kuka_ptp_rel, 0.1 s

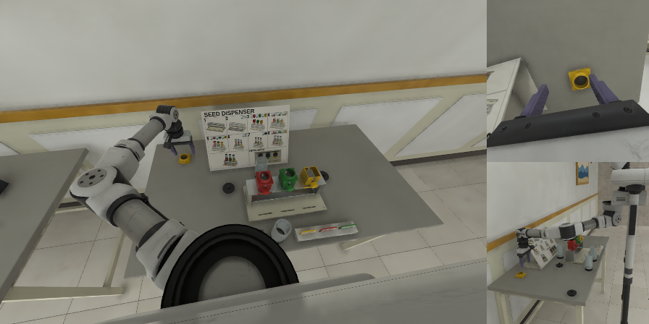R joints -56 86 97 74 92 83 -15, 816 201 99, -1 -1 -100, 4 100 -1, 78. Torso joints 674. Base. Head -8 52. Camera 244 -11 708, 61 -9 -79, -15 -99 0

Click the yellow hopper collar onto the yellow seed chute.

PTP_REL {A1 1.61, A2 -0.94, A3 0.21, A4 -4.09, A5 0.11, A6 -0.77, A7 2.39}
